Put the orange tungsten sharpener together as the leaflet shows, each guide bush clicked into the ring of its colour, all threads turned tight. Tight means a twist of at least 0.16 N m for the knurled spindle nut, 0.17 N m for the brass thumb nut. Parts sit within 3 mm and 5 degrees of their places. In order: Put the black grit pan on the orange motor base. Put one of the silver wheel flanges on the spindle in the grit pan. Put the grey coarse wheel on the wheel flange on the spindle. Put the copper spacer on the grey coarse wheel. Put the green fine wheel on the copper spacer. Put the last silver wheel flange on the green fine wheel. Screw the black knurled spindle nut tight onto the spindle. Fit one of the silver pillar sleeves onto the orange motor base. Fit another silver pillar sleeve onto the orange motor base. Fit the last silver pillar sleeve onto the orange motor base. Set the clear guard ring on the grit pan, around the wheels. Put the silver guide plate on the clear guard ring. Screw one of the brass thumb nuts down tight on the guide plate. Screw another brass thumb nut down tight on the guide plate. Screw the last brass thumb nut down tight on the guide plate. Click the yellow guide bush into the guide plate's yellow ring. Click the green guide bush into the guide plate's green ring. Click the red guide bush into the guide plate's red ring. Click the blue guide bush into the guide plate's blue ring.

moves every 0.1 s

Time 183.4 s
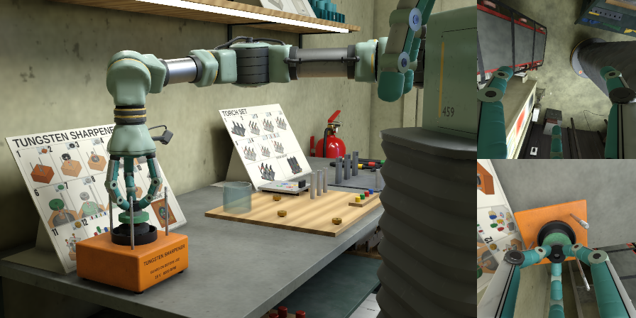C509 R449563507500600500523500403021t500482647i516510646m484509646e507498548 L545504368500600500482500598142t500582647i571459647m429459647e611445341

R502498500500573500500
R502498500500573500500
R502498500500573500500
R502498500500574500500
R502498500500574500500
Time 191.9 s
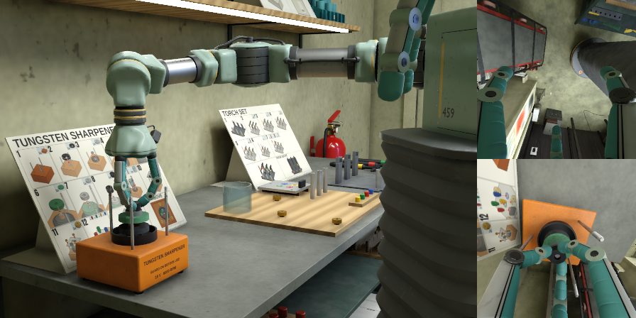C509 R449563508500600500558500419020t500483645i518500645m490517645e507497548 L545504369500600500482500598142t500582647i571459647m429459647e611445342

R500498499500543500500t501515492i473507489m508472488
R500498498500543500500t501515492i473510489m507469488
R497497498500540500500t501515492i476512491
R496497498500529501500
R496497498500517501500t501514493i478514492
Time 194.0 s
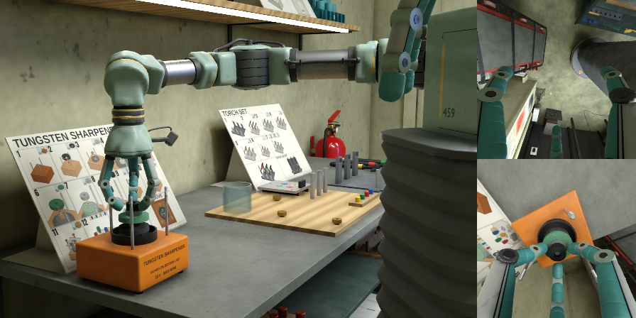C509 R448563507500600500506500400036t500475646i523516647m479514647e507499547 L545504368500600500482500598142t500582647i571459647m429459647e611445342

R508468508500501500500t500504500i496495500m503497500
R515463517500503500500i496496500
R523468525500506500500t500501500i498498499m503498499
R528476532500508500500t500507498i490495496m510494496
R532486537500509500500t500503499i495497498m504497498
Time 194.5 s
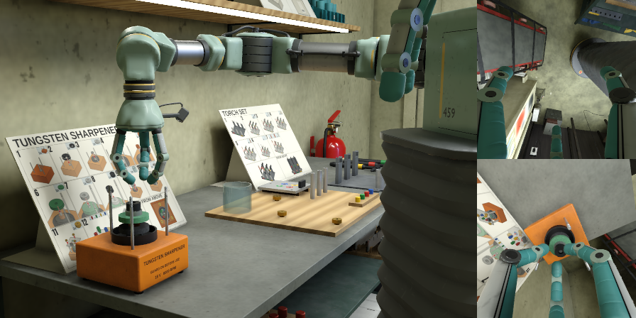C509 R454551513499600500501500400025t500479646i518510646m483510646e510492557 L545504368500600500482500598142t500582647i571459647m429459647e611445342

R535495541499509499500t500508497i489494496m510494496
R539501545499510499500t500497501i504502502m495502502
R543504550499510499500
R547506554500511500500m493504503
R549506556500512500500
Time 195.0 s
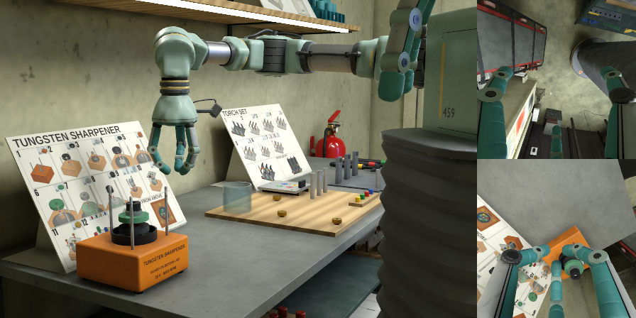C509 R469551532500600500487500401024t500479646i517510646m483510646e523493579 L545504369500600500482500598142t500582647i571459647m429459647e611445342

R550506556500512499500
R549506556500512499500
R549507556500512499500
R549507556500512500500
R549507556500512500500
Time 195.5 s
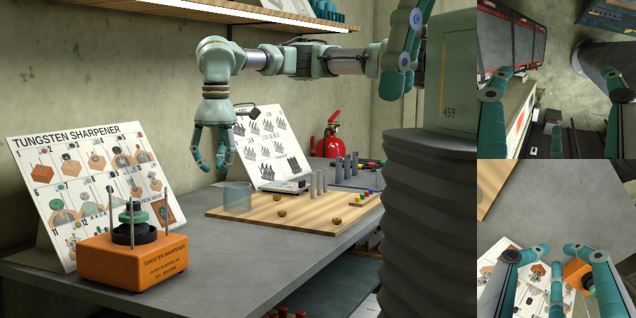C509 R489554555499600500470500404026t500479646i518510646m482510647e544496599 L545504369500600500482500598142t500582647i571459647m429459647e611445342

R549506556500512499500
R549506556500513499500
R549506555500513499500
R549506555500513500500
R549507555501512500500
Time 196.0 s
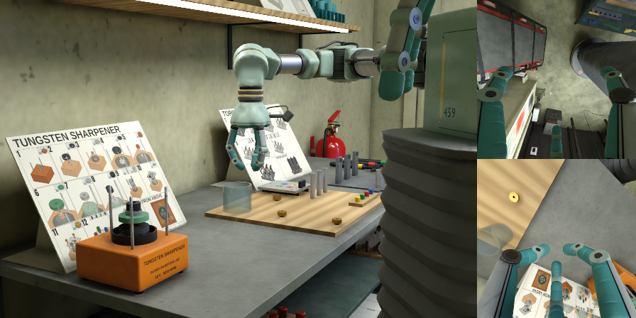C509 R508557577500600499454499411026t500479646i518510646m482510647e571497612 L545504369500600500482500598142t500582647i571459647m429459647e611445342

R549506555501512500500
R549506555501512499500
R549506555500512499500e561500504 Le498499500
R549506555500512500500e559501501
R549506556500512500500e557501498
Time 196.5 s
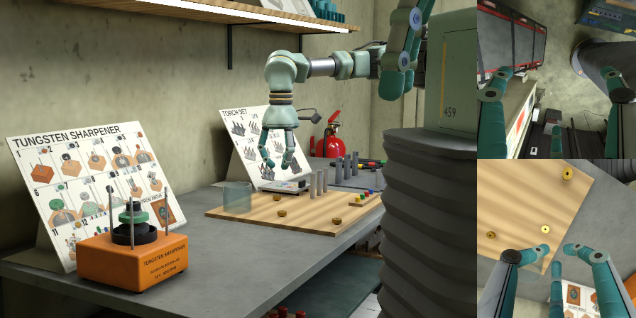C509 R528560600500600500440500420026t500479646i518510646m482510647e597497615 L545504369500600500482500598142t500582647i571459647m429459647e610445342

R550507556500512500500e553500496
R550506556500512500500e548499494
R550506555500513500500e544499492
R549506555501513500500e538499492
R549506555501512500500e533500492
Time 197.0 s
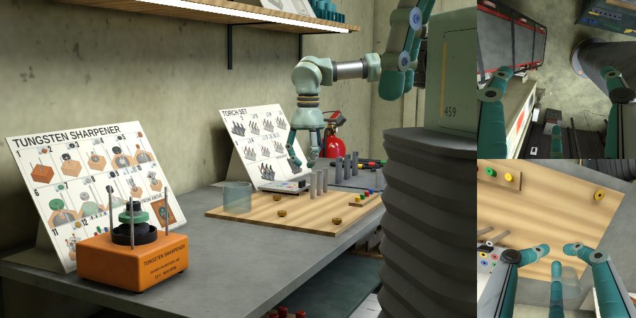C509 R548563623500600499427499432026t500479646i518510646m482510647e617497612 L545504369500600500482500598142t500582647i571459647m429459647e610445342

R548506555501512500500e528500492
R548506554500512500500e523500493
R544506549500511500500e517500495
R537504540501509500500e511500497
R526502527501506500500e506501498
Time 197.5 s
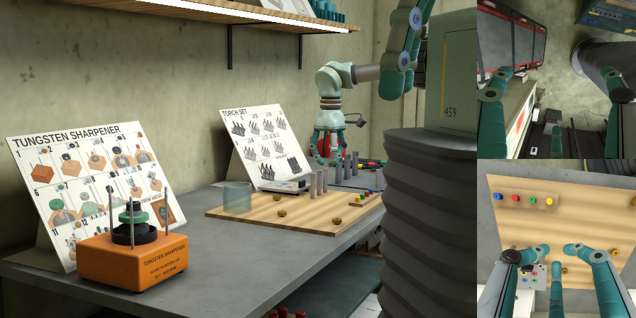C509 R566566644500600499417499445026t500479646i518510646m482510647e626497610 L545504369500600500482500598142t500582647i571459647m429459647e610445342

R514500514
hold
hold
hold
hold
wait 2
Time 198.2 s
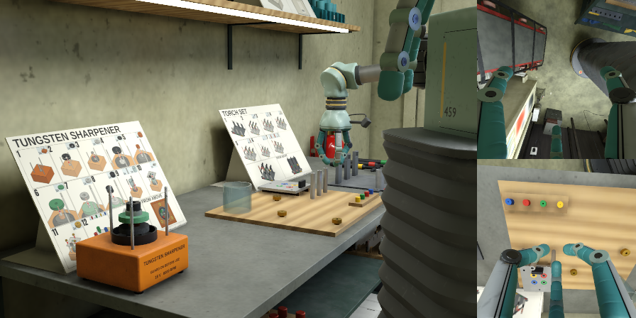C509 R569567648500600500415500447026t500479646i518510646m482510647e627497609 L545504369500600500482500598142t500582647i571459647m429459647e610445342

R501499499
R501499498
hold
hold
hold
B501499500
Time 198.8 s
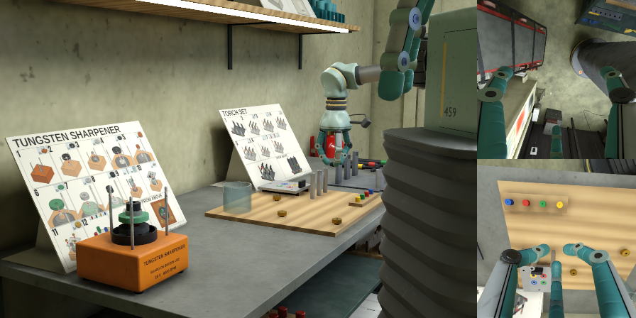C509 R569567647500600500415500447026t500479646i518510646m482511647e627497609 L545504369500600500482500598142t500582647i571459647m429459647e610445342

B507494499
B518484498
B529474496
B534470496
B530474496
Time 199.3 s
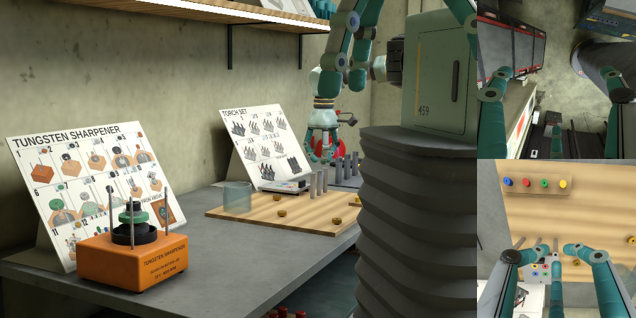C509 R558567656500600500415500448026t500479646i518510646m482511647e618497616 L532504377500600500483500599142t500582647i571459647m429459647e598445349

B519484498
hold
hold
hold
hold
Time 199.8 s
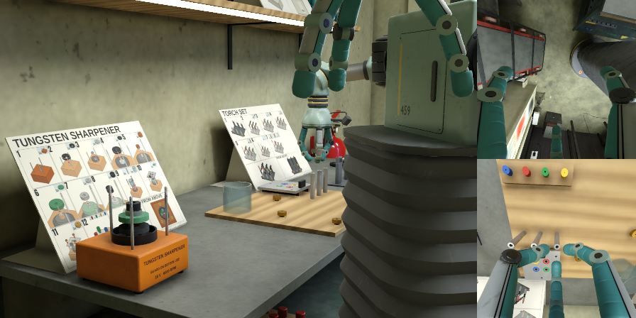C509 R557566657499600500415499448026t500479646i518510646m482511647e615497618 L530504378499600501483499599142t500582647i571459647m429459647e594446351

hold
hold
hold
hold
hold
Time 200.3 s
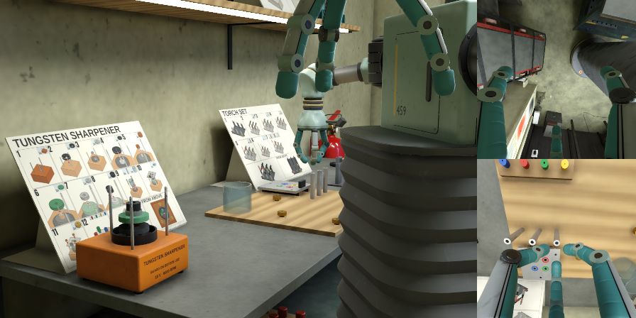C509 R554567658500600500415500448026t500479646i518510646m482511647e613497619 L527504380501600500484500599142t500582647i571459647m429459647e592445352

hold
hold
hold
R499498500
R500492500
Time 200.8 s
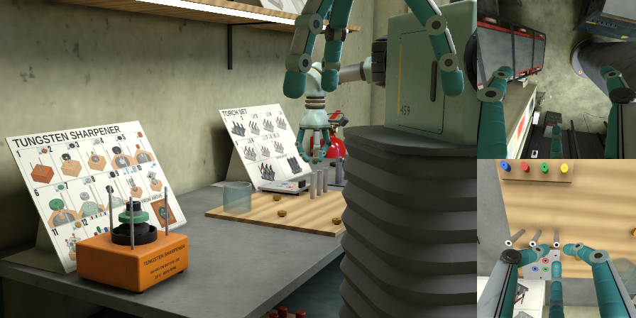C509 R555567658500600500415500448026t500479646i518510646m482511647e613497619 L528504379500600500484500599142t500582647i571459647m429459647e592445351

R501485500500499500500
R502483499500493500500
R502486499500487500500
R501491499500481500500
R500494500500479500500
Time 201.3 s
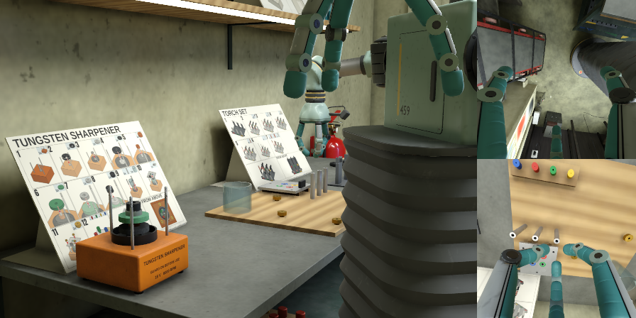C509 R555562658500600500423500436026t500479646i518510646m482511647e613494619 L528504379500600500483500599142t500582647i571459647m429459647e593445351

R499496500500478500500
R499497500500478500500
R500497500500478500500e499497500 L502499499
R500497499500477500500
R500497499500477500500
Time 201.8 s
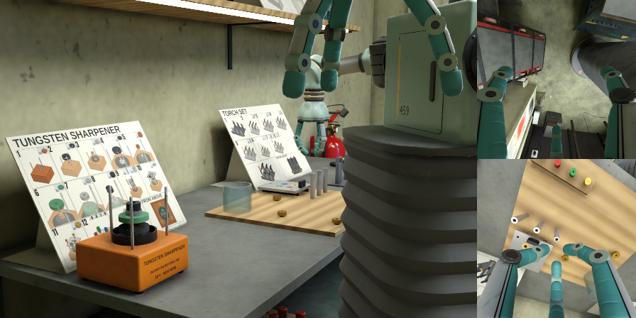C509 R555561658500600500446500416026t500479646i518510646m482511647e612492619 L528504379500600500483500599142t500582647i571459647m429459647e593445351

R500498499500476500500
R500498499500468500500
R501498500500458500500e500494499
R501498500500449500500
R501499500500445500500
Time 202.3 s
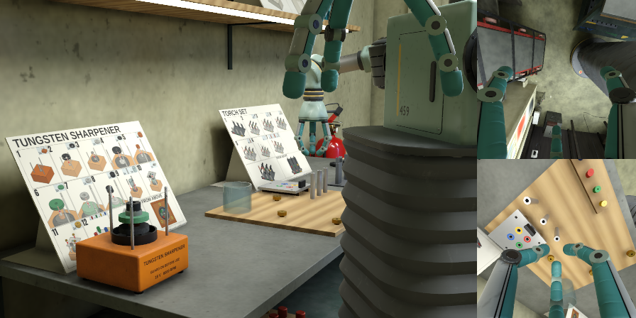C509 R554561658500600500497500400026t500479646i518510646m482511647e611489619 L528504379500600500483500599142t500582647i571459647m429459647e593445351

R501499499500444500500
R501499499500444501500e498492500
R501498499500445501500
R502499499500448500500
R502505499500462500500e500501500
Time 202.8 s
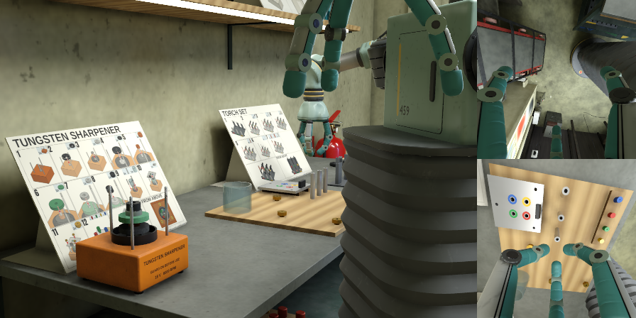C509 R554561658500600500567500426026t500479646i518510646m482511647e610485619 L528504379500600500484500599142t500582647i571459647m429459647e593445351

R501511499500478500500e499506501
R501515499
R501515500
R501510500
hold
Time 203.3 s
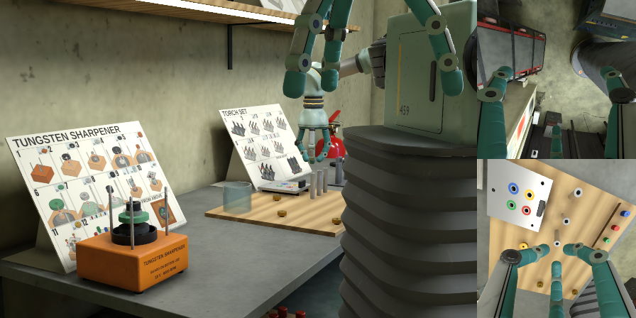C509 R554567658500600500576499435026t500479646i518510646m482511647e610488620 L528504379500600500484500599142t500582647i571459647m429459647e593445351

hold
hold
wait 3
R502508499
R503518499
R504529499
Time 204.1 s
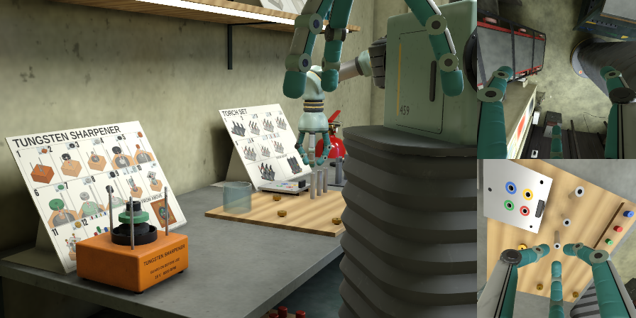C509 R555570658500600500575500434026t500479646i518510646m482511647e610489620 L528504379500600500484500599142t500582647i571459647m429459647e593445351

R503534500
R502536500e495521503
R501534499
R501527499
R501518499
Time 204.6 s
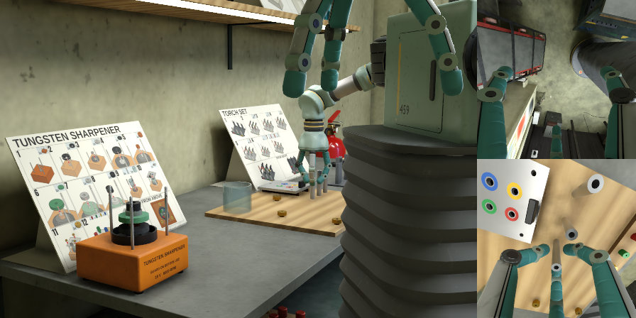C509 R555584658500600499575499434026t500479646i518510646m482511647e608496621 L528504379500600500484500599142t500582647i571459647m429459647e593445351

R501509499
R501503499
hold
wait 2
Rt500504500i496498500m504498500
hold
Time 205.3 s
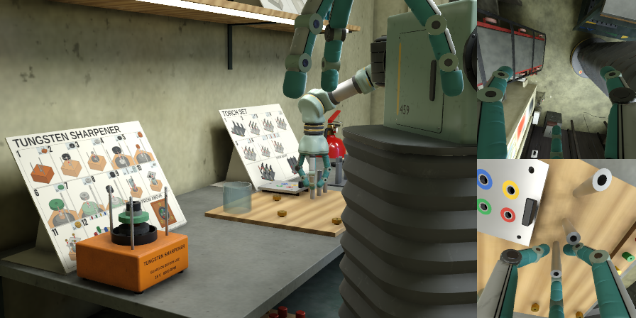C509 R555586658500600500575500434025t500480646i518510646m482510647e607497621 L528504379500600500484500599142t500582647i571459647m429459647e593445351

Rt500504500i496498500m504497500
Rt500504500i496498500m504497500
Rt500504500i496498500m504497500
Rt500504500i496498500m505498500
Rt500504500i496497500m505498500
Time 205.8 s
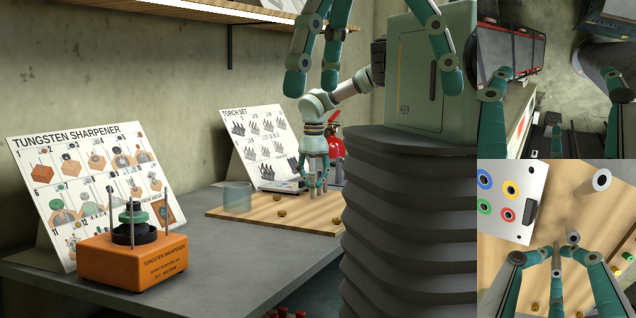C509 R555586658500600500575500434012t500486646i512507647m488507647e607497621 L528504379500600500483500599142t500582647i571459647m429459647e593445351

Rt500499500i500499500m501499499
Rt500503498i495497497m505497496
Rt500506496i491495494m509494494
R501495500t500507497m509495495
R501488500i492496496
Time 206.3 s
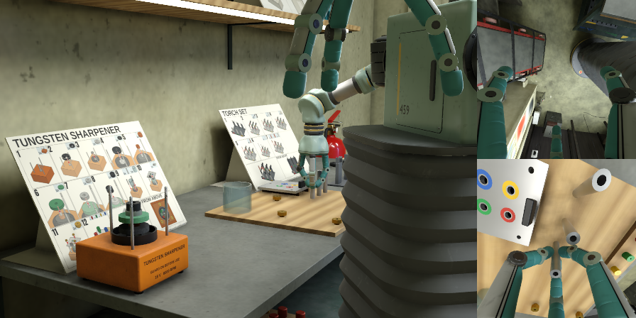C509 R555586658500600500575500434009t500487646i510506646m489506646e607497621 L528504379500600500484500599142t500582647i571459647m429459647e593445351

R501481500
R501478499
R501481499
R501487499
hold
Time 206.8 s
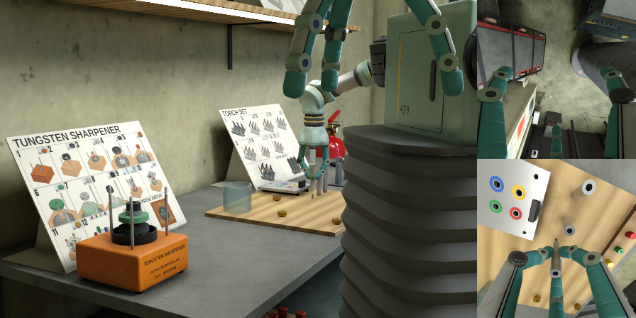C509 R555579658500600500575500434009t500487646i511506646m489506646e608494620 L528504379500600500483500599142t500582647i571459647m429459647e593445351

hold
hold
R497493493
R490487486
R478483471e499495500
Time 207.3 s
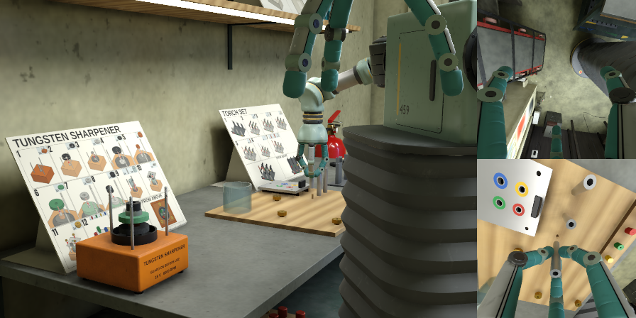C509 R553577656500600500575500434009t500487646i511506646m489506646e608493620 L528504379500600500484500599142t500582647i571459647m429459647e593445351

R468483459m507494496
R460484449
R456485445
R455485444
R454485443e472502507
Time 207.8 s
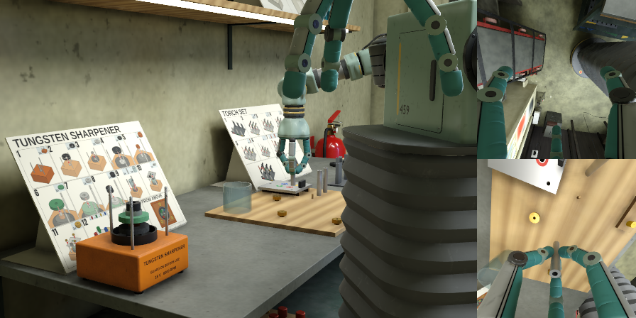C509 R536571636500600500575500434009t500487646i510506646m489505646e603491622 L528504379500600500484500599142t500582647i571459647m429459647e593445351

R455485443e468504507
R455485443e461506507
R455484443e455506506
R454484443500499500500e452508506
R454485443e446510503
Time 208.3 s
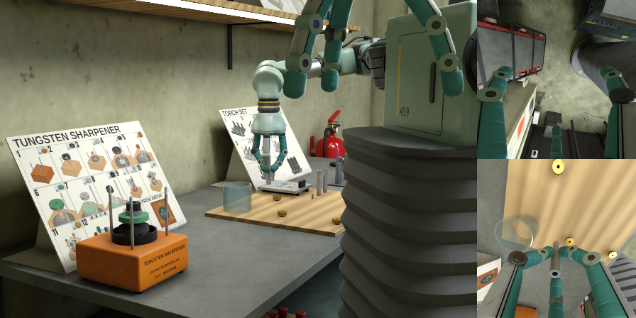C509 R517565613500600500576500435009t500487646i510506646m489505646e587493625 L528504379500600500483500599142t500582647i571459647m429459647e593445352

R454484443
R454485443
R455485443
R455485442
R455485443
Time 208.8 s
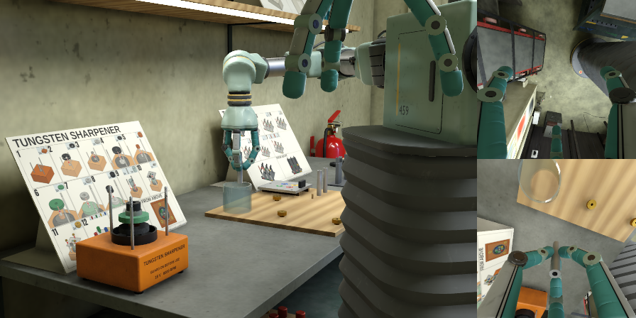C509 R498560590500600500576500435009t500487646i510506646m489505646e563497623 L528504379500600500484500599142t500582647i571459647m429459647e593445351

R455484443
R454484443500500501500
R455484443
R455485443500499501500
R455485443e436497462
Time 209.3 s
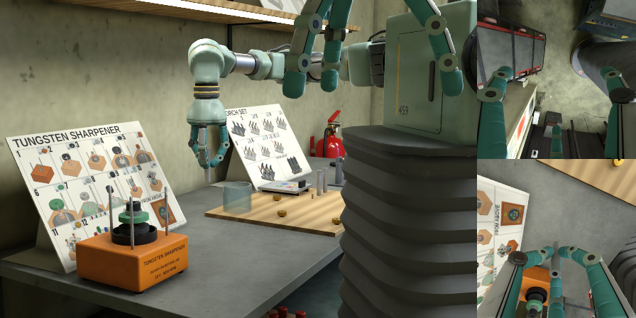C509 R479554567500600500576500435009t500487646i510506646m489505646e536500613 L528504379500600500484500599142t500582647i571459647m429459647e593445351

R455485443t500507496m508496496e439496457
R455484443e441493453
R455484443
R455484444
R455485444
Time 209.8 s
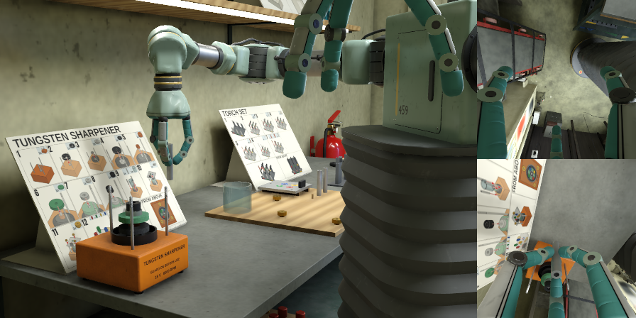C509 R460548544500600500577500436009t500487645i510506646m489506646e512497595 L528504379500600500483500599142t500582647i571459647m429459647e593445351

R455485444
R455485444
R456485445
R458485448
R466489456
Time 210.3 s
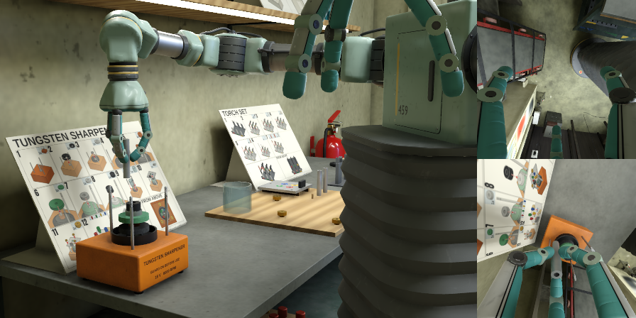C509 R442543521501600500577500436009t500487645i510506646m489506646e496493570 L528504379500600500484500599142t500582647i571459647m429459647e593445351

R475493468
R486497482
R494498493500499501500
hold
hold
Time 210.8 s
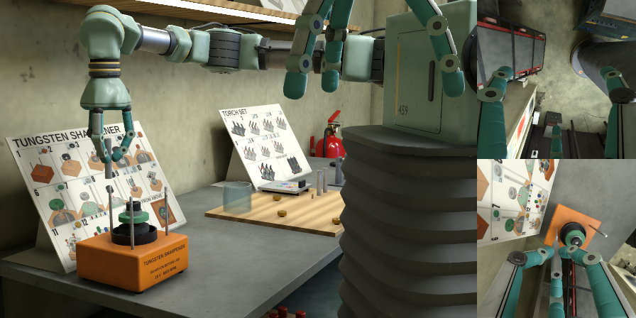C509 R436542515500600501577501436009t500487645i510506646m489506646e492491558 L528504379500600500484500599142t500582647i571459647m429459647e593445351

R502499502500500501500
R501499501
hold
hold
Rt500506498m508494496
